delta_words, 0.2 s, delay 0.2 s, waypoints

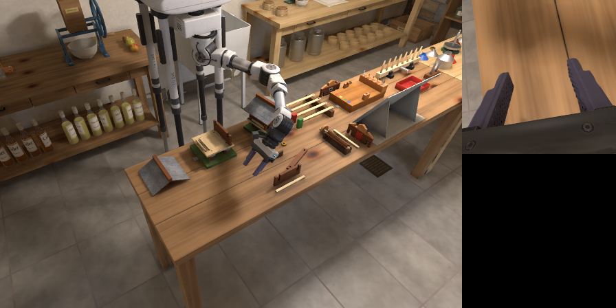R 84 924 882, -55 76 -35, -53 0 85, 60. Base. Camera 1873, 0 69 72, 100 0 0

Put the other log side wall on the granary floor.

R left 1 B510537500
